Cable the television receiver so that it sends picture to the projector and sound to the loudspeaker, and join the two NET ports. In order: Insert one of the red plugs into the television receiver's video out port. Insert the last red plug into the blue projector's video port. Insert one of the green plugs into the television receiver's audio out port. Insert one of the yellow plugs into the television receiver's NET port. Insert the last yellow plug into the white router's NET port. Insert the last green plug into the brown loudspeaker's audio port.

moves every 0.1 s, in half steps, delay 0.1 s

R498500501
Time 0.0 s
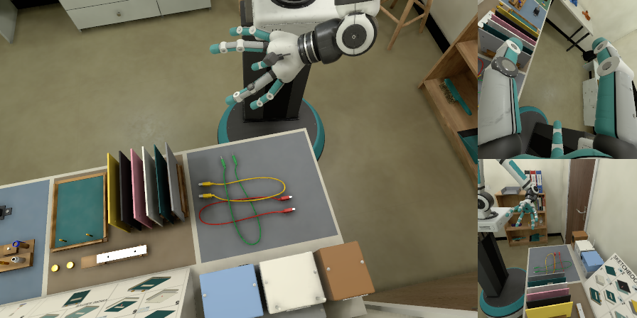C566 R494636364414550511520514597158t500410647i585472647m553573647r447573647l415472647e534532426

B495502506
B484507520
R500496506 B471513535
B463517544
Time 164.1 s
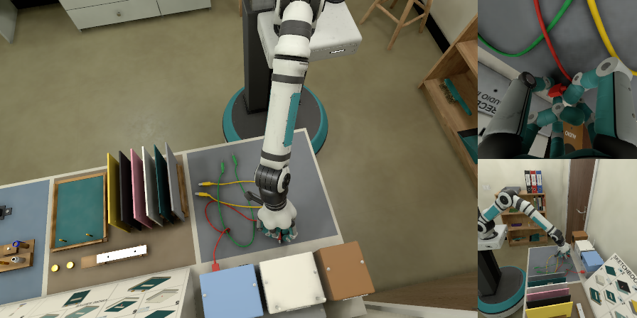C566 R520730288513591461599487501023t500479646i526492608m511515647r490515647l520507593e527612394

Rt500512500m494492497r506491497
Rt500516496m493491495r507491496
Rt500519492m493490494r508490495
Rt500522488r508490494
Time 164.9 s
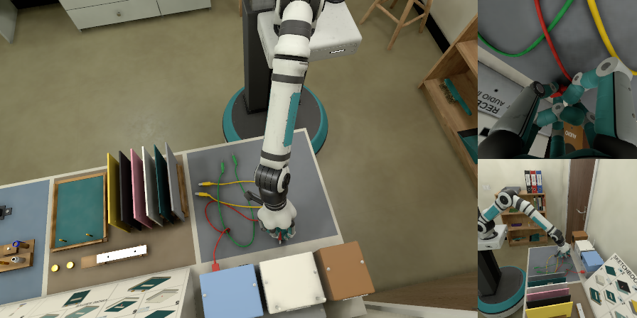C566 R520729288513591461599487501007t500490648i526492608m506510647r494511648l520507593e527612394

hold
R499482504
R496466505
R495458505
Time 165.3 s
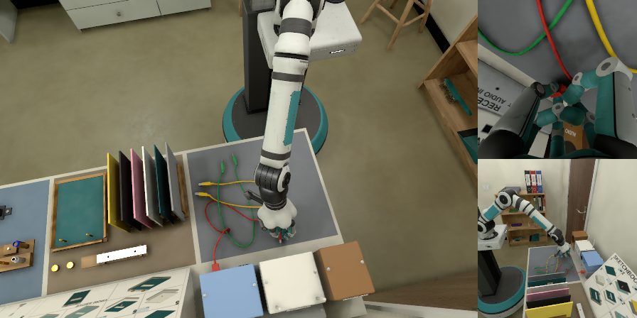C566 R520726289513591461599487501007t500490648i526492608m506510647r494511648l520507593e528610396

R495464505
R497478503
hold
hold
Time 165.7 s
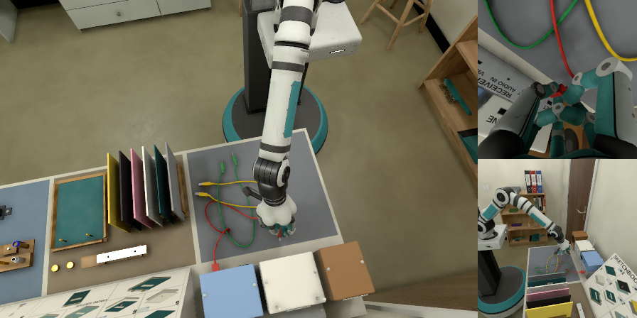C566 R519721289513591461599487501007t500490648i526492608m506510647r494511648l520507593e528608398

hold
hold
R491496502493496504500
R483494502485494508500
R477490502478492513500
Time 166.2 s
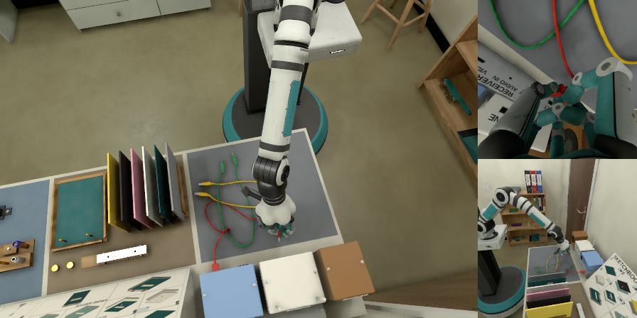C566 R517721289511589456599490504007t500490648i526492608m506510647r494511648l520507593e527607399

R470490502476490520500
R468490502476492527500
R473490501479492530500
R475492499483492531500
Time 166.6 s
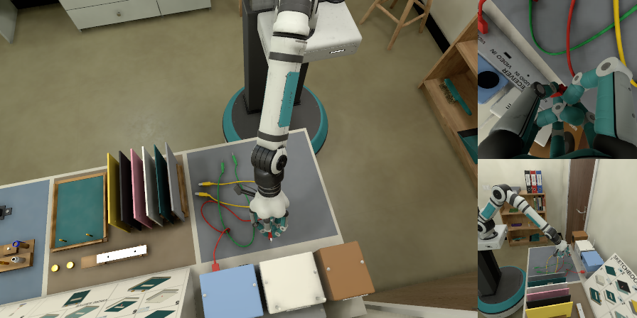C566 R511719288499581442599509511007t500490648i526492608m506510647r494511648l520507593e528603402

R473492499483494531500
R475492499486494529500
R479494500486494527500
R480494499486494527500
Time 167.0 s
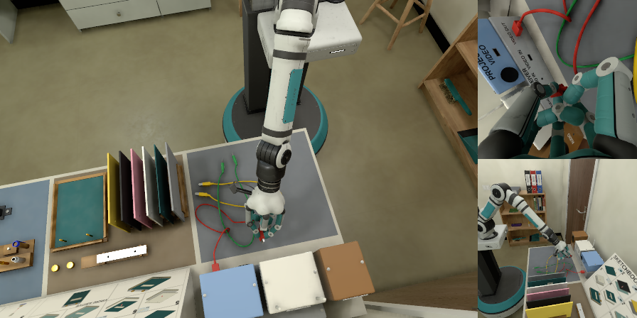C566 R505717287485572433594533514007t500490648i526492608m506510647r494511648l520507593e529603403

R478494498488494530500
R474494497487496532500
R474494495488498534500
R474494495490498535500
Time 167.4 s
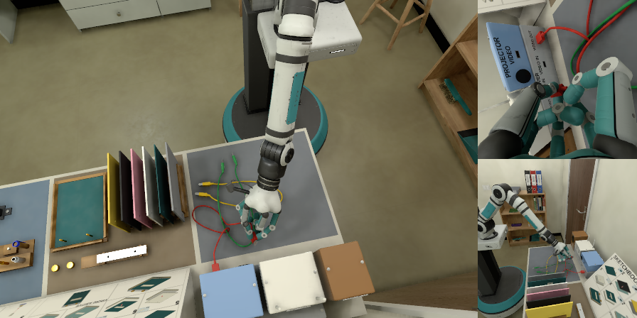C566 R499716286471560426582555513007t500490648i526492608m506510647r494511648l520507593e530604402

R474494495492500535500
R477492494494502536500
R479492492496504536500
R477494492498504537500
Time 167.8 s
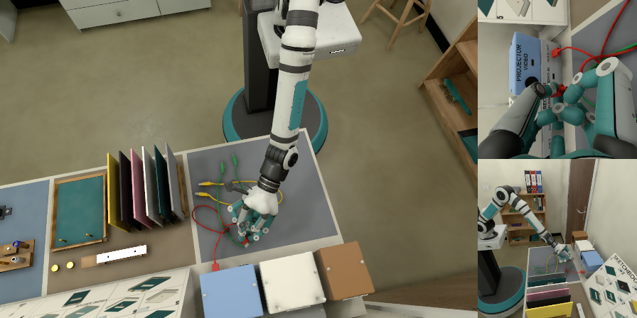C566 R494714284458549423567574510007t500490648i526492608m506510647r494511648l520507593e530606399

R477494492498506537500
R477494492499510535500
R479494492501510535500
R479494492501512535500
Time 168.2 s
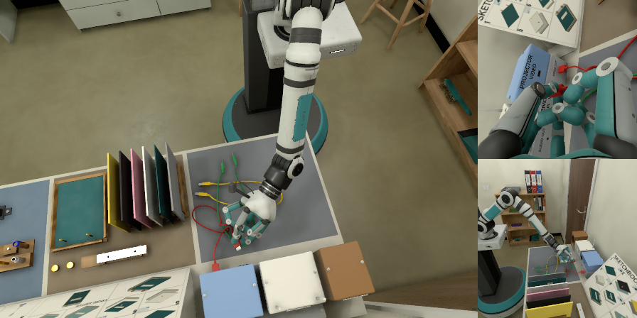C566 R488713282441533427541591507007t500490648i526492608m506510647r494511648l520507593e533613392

R480494490501514534500
R480494488502516532500
R480494488500520531500
R481496485500520529500
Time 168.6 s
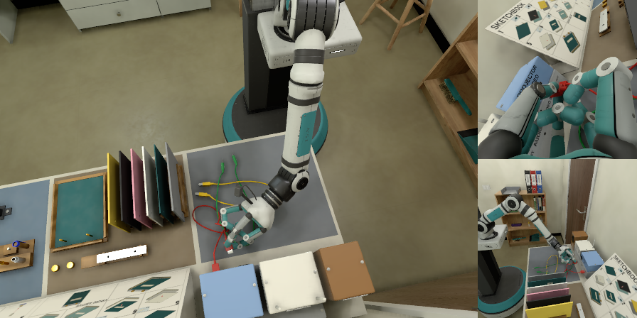C566 R483711279426517435518598504007t500490648i526492608m506510647r494511648l520507593e535623385

R488496476500516523500
R494496467500510515500
R501498465
R504498472499502502500
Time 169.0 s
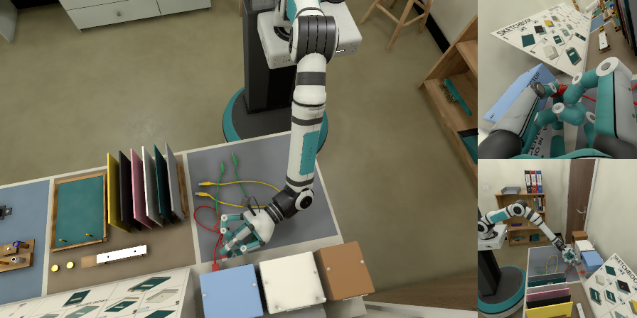C566 R482711273419508442507600504007t500490648i526492608m506510647r494511648l520507593e536633380

R502496486
R501498498
hold
hold
R499498498498494499500
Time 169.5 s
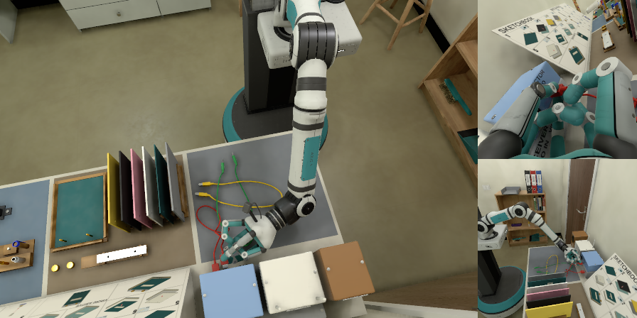C566 R482711271419507442506600503007t500490648i526492608m506510647r494511648l520507593e537635379

R498498493498490499500
R497496495498492499500
R497496497
hold
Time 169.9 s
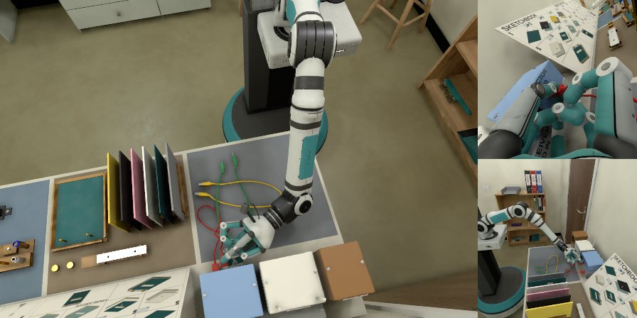C566 R482711269422507438507600503007t500490648i526492608m506510647r494511648l520507593e535634380

R502496499
R504496499
hold
R502500501
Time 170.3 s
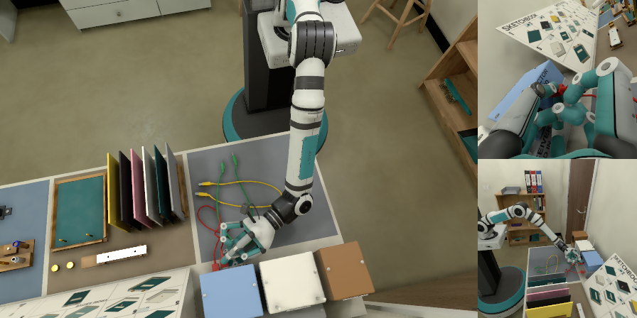C566 R482711269422507438507600503007t500490648i526492608m507510647r494511648l520507593e535634380

R502502501
R500502500
R498500499501500498500
R498498499502500494500
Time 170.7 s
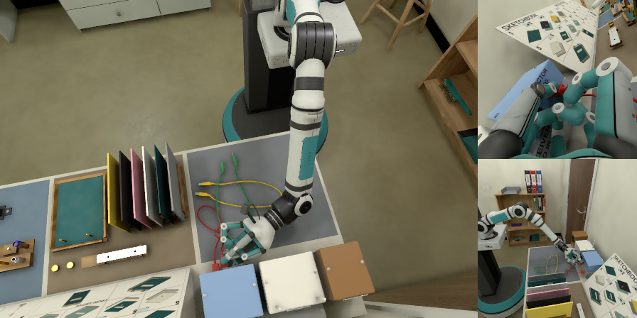C566 R482711269422507438507600502007t500490648i526492608m506511647r494511648l520507593e535634379

R498494499503498490500
R500496500501498498500
R502498501498500508500
R502500501497500512500
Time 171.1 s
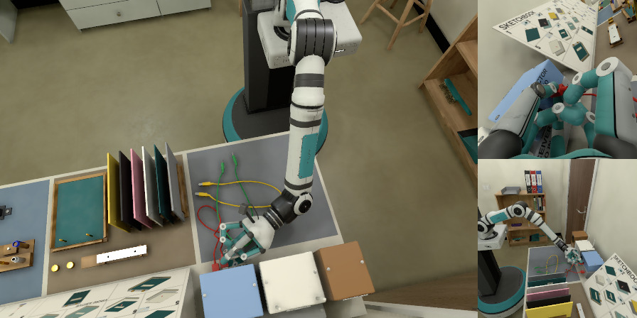C566 R482711269422508438508600503007t500490648i526492608m507510647r494511648l520507593e535634380

R502500501497500512500
R502498499499500502500
R501498498502500494500
R500498500502500494500
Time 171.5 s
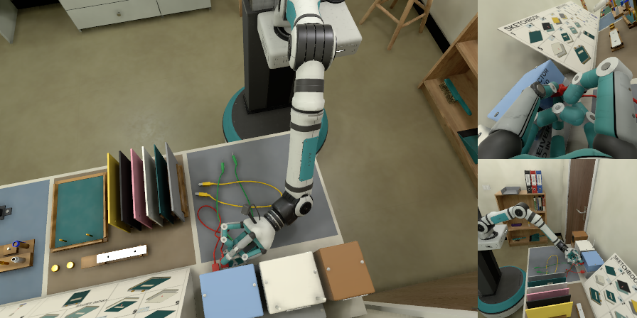C566 R482711269421506438506600502007t500490648i526492608m507510647r494511648l520507593e536635379

R501498498
R501498498
hold
hold
R499496498502498492500
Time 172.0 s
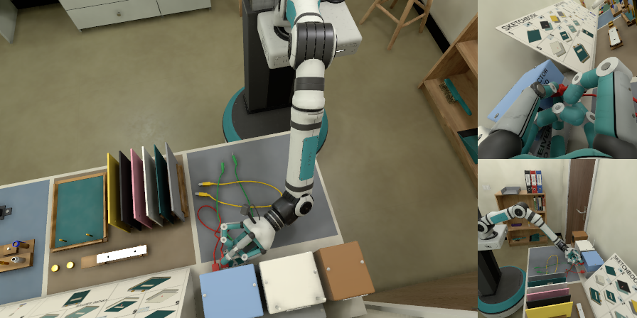C566 R482711268421507439507600503007t500490648i526492608m507510647r494511648l520507593e536635379

R499496496502498486500
R501496496501500490500
R501498496
R502500494500498506500
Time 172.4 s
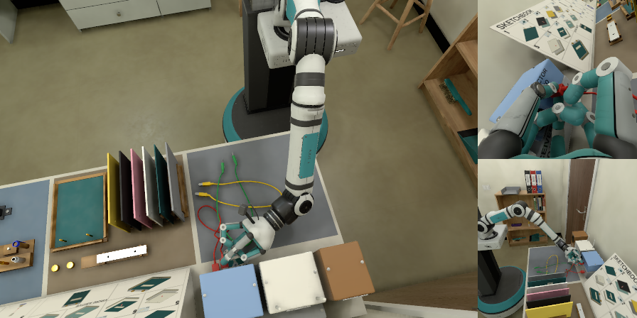C566 R482711268422512439513599503007t500490648i526492608m507510648r495511648l520507593e536633380

R502500494498498514500
R502502492498500516500
R502502492498500516500
R502500494497498510500
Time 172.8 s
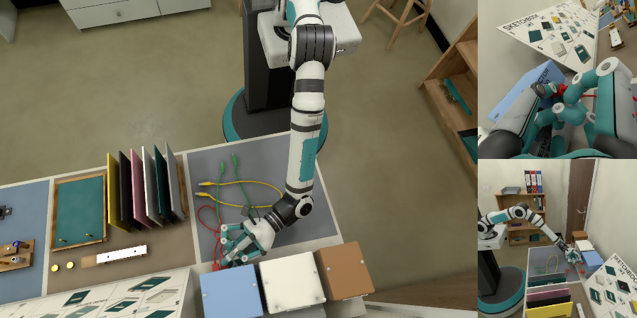C566 R482711268421503439502600502007t500490648i526492608m507510648r495511647l520507593e536638378

hold
R501496496502498494500
R501496496503498488500
R501496498503500490500
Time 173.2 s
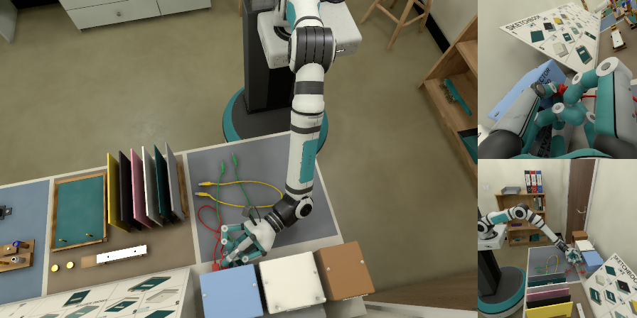C566 R483711267422505438505600502007t500490648i526492608m507510648r495511648l520507593e536636379

hold
hold
R501498498500496494500
R499496498501494490500
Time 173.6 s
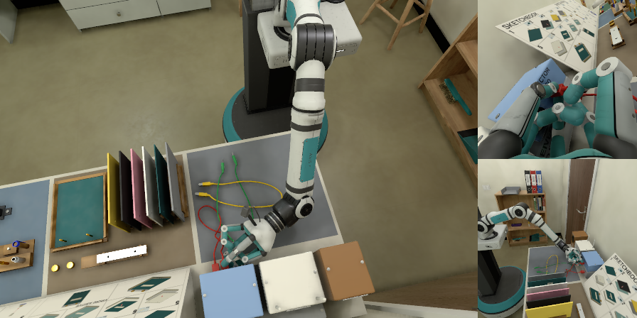C566 R483711267422508438509600503007t500490648i526492608m507510648r495511648l520507593e536635379

R499496496502494492500
R499498496501494498500
R499498496499494504500
R500500494497494510500
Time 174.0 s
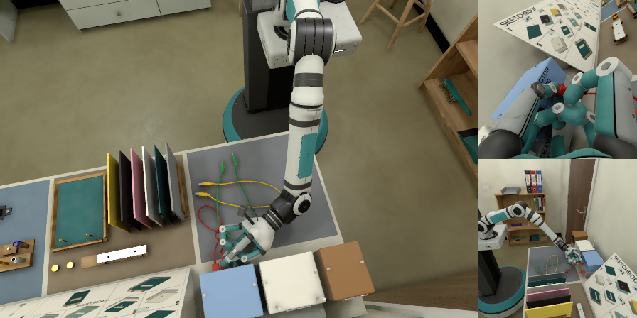C566 R482711267424511436511599503007t500491648i526492608m507510648r495511648l520507593e535633380

R500500492496494513500
R500500492496496513500
hold
hold
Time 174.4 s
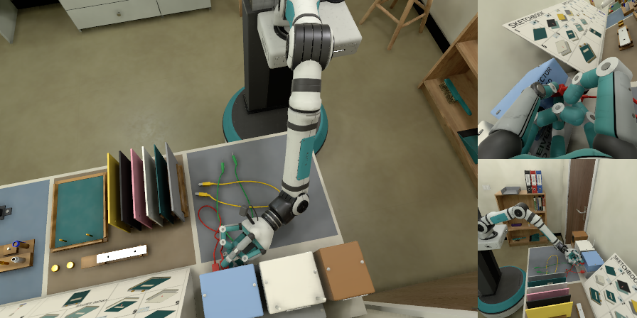C566 R482711267425502434502600501007t500490648i526492608m507510648r495511648l520507593e534636379

R500496492502498494500
R500496492503498490500
hold
R500498492501498498500
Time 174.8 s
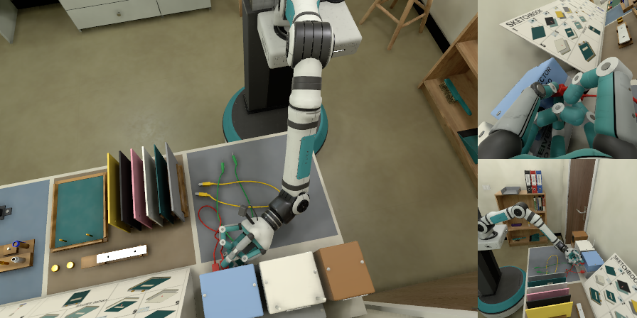C566 R482711267425506434506600502007t500490648i526492608m507510648r495511648l520507593e534634380

hold
hold
R500496492502498494500
R500496492502496492500
R501496490502496494500
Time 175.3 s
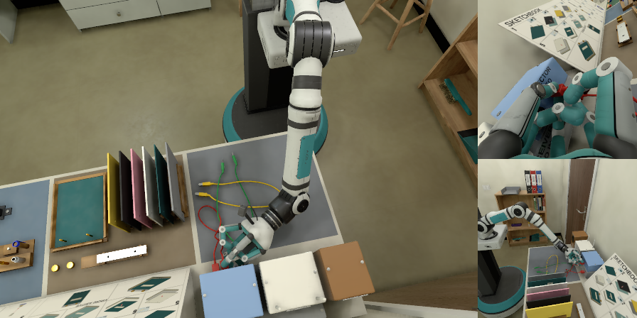C566 R482711267426509434509600503007t500491648i526492608m507510648r495511648l520507593e534633380

R501498490501496498500
R501498488499496504500
R499498487498496508500
R501498488499496510500
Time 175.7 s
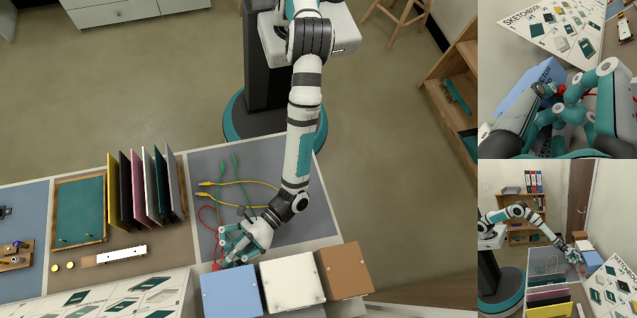C566 R483711267426509433509600503007t500491648i526492608m507510648r495511648l520507593e534633380

R501498488499496510500
hold
hold
R499496489501498496500
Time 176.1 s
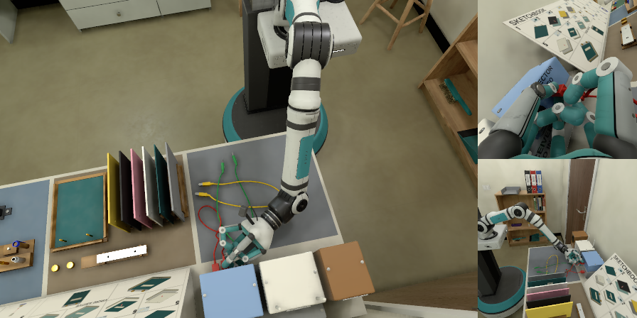C566 R483711266427504432503600503007t500491648i526492608m507511648r495511647l520507593e534635379

R499496489502498492500
hold
hold
R500498494
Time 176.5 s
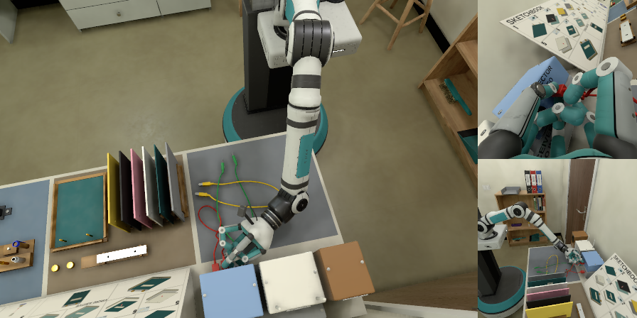C566 R483711266427507432507600503007t500491648i526492608m507511648r495511647l520507593e534634380

R500498500
R499498504
R498498506
R498498506
